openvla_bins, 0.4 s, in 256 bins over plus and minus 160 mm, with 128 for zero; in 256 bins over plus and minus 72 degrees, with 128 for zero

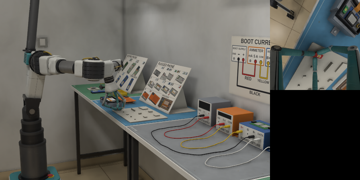R -101 140 2060, 24 93 29, 88 -33 33, 11, tips 0 -7 167, 12 7 167, -13 7 168. Base. Camera 518, 0 -98 -19

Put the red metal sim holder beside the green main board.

128 121 127 128 128 128 0 128 129 128 128 128 128 128 128 128 128 128 128
